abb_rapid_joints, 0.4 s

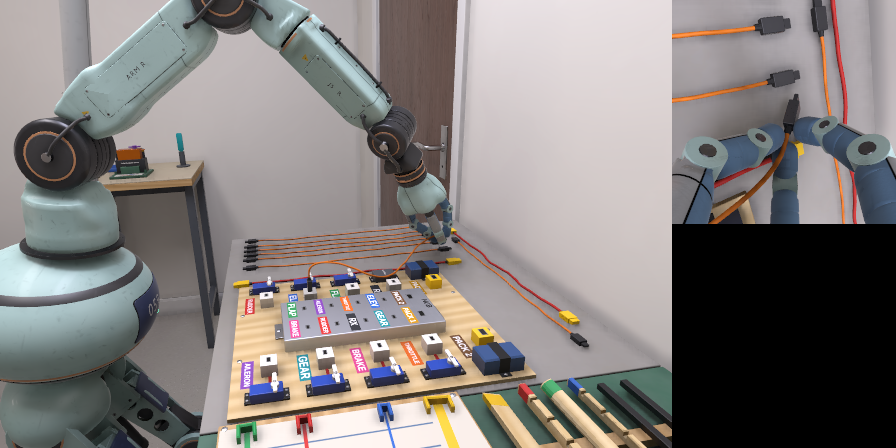R joints 6 38 90 39 22 -1, 645 -18 51, 45 17 -88, 72 -65 25, 6, tips 0 -8 147, 14 8 149, -7 5 147. Torso joints 270. Base. Camera 302 -831 367, 15 94 -31, 98 -17 -4
MoveAbsJ [6.2,38.1,90.3,38.5,21.6,-0.7], vmax, fine, tool0;
g_MoveTo 6.0;
Set_thumb [0.0,-8.5,147.0];
Set_index [14.1,8.1,149.0];
Set_middle [-6.7,4.8,147.0];
Set_torso [269.9];
Set_base [0.0,0.0,0.0];

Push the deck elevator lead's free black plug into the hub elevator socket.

g_MoveTo 0.2;
Set_thumb [0.0,-7.6,146.6];
Set_index [5.5,3.4,146.6];
Set_middle [-6.4,3.9,146.6];
Set_base [0.1,0.0,0.0];
